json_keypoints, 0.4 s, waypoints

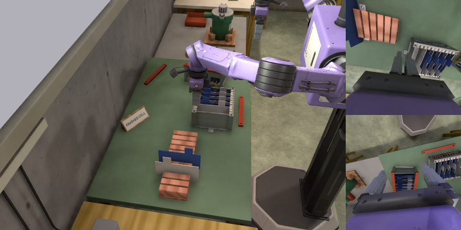R 320 -240 292, 0 0 -100, 0 100 0, 94. L 531 169 183, 0 0 -100, 4 -100 0, 13. Base. Camera 406 1103 944, 17 -73 -66, -98 -21 -2
{"right": {"points": [320.1, -239.7, 411.7, 319.9, -296.6, 291.6, 319.9, -182.6, 291.8]}, "left": {"points": [530.9, 169.9, 303.0, 531.9, 153.0, 183.0, 530.6, 185.8, 182.9]}, "base": [0.0, 0.0, 0.000]}

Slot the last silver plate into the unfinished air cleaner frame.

{"right": {"points": [319.8, -239.9, 411.7, 319.7, -296.8, 291.7, 319.7, -182.8, 291.8]}, "left": {"points": [568.4, 330.0, 302.4, 569.4, 313.6, 182.4, 568.0, 346.4, 182.4]}}
